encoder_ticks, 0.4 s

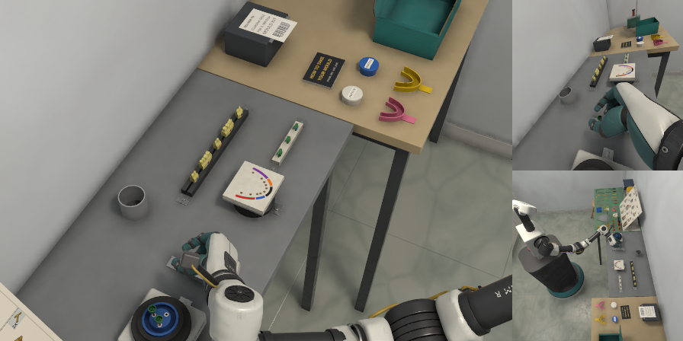R joints 48 1 63 -57 -89 136, 637 -407 80, 63 -46 -63, -59 -81 0, 8, tips 15 31 124, 15 64 125, 6 43 74, -9 40 66, -22 39 60. Torso joints 277. Base. Camera 610 202 1087, -10 -60 -79, -99 16 0
2589,2063,2765,1395,1040,3591,8,15,31,124,15,64,125,6,43,74,-9,40,66,-22,39,60,277,0,0,2048

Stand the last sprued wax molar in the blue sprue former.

2551,2081,2744,1407,1077,3637,8,16,31,124,16,63,125,6,43,74,-10,40,66,-21,39,59,277,0,0,2048
